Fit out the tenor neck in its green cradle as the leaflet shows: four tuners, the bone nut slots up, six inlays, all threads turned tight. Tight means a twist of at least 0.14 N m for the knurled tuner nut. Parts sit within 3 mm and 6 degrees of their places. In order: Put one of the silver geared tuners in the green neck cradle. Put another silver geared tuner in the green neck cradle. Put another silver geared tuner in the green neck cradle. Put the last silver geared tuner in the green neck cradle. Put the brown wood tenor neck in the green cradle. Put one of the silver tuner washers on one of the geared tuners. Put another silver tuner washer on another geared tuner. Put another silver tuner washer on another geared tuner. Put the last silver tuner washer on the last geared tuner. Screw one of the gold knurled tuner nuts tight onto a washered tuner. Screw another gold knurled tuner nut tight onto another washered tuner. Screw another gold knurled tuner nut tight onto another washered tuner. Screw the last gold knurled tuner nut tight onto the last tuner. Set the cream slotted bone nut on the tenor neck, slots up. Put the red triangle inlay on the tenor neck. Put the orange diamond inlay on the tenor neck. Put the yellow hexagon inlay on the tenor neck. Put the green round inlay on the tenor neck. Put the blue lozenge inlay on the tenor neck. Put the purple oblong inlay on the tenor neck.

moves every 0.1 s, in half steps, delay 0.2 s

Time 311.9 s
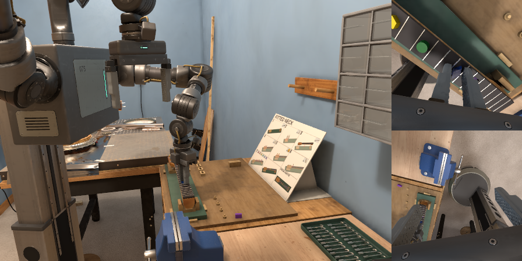C513 R469521403500600500422500437110e425439358 L482611504500600500562500422017e502516555

L500478500501502498500
L506458496500506500500
L527450478500516500500
L550454463500524500500
L568468448500528500500
L580484440500530500500
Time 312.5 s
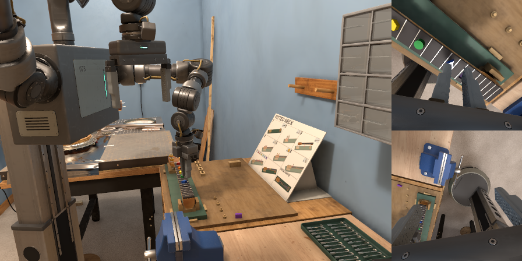C513 R469520404500600500422500437110e425439358 L486603501500600500556500417017e502511554

L583502437500528500500
L585512438500528500500e498496435
L582524439500528500500
L580530440499528497500
L577540441499526497500
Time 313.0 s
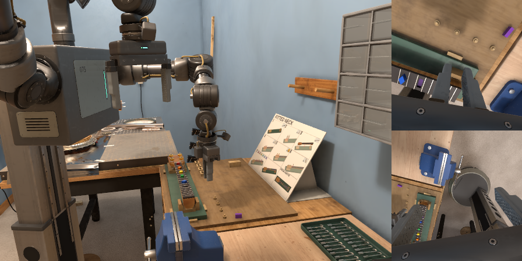C513 R469521403500600500422500437110e425440358 L507602485499600500532501405017e503506541

L573550446501526498500
L562562453501526498500
L552568462499522497500
L532562476499516497500
L514548490499510497500
